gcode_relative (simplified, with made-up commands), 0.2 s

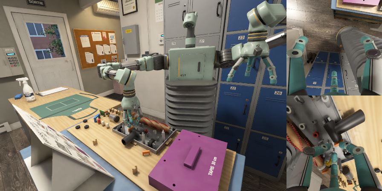R 438 -302 82, 0 0 -100, 10 -100 0, 25, tips 0 -19 147, 21 11 150, -16 10 147. L 344 224 287, 0 0 -100, 21 -98 0, 142, tips 0 82 147, 71 -41 147, -71 -41 147. Base. Camera 1006 -73 445, -91 -25 -34, -24 97 -7

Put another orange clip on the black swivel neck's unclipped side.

T1 G91 G1 X-0.9 Y0.3 Z0.2 A0.0 B0.0 C0.0 S22.7
T1 M100 (index) -2.0 -0.5 -0.9
